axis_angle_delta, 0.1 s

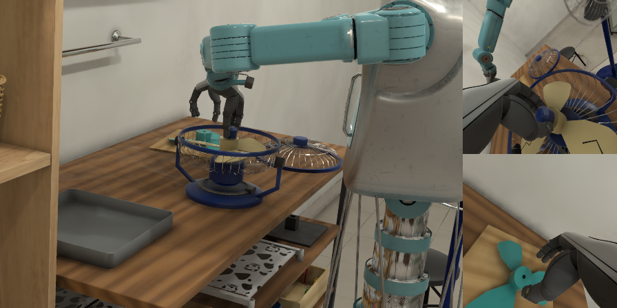R 643 -447 99, 0 0 -100, 94 -35 0, 60, tips 15 9 124, 21 84 126, 4 84 125. L 447 -61 170, 0 1 -100, 3 100 1, 26, tips 15 -27 124, 21 -69 125, 4 -66 125. Base. Camera -67 1688 642, 27 -92 -28, -95 -30 9

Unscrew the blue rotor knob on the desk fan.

right position: 0.0 0.0 0.0; gripper: 6.0; thumb: 0.0 0.0 0.0; index: 0.0 0.0 0.0; middle: 0.0 -0.1 0.0
left position: 0.0 0.0 0.0; rotation: -0.01 0.01 1.00 18.7; gripper: 1.1; thumb: 0.2 -1.7 -0.5; index: -0.1 1.3 -0.3; middle: 0.0 0.6 -0.2
base: 0.0 0.0 0.0
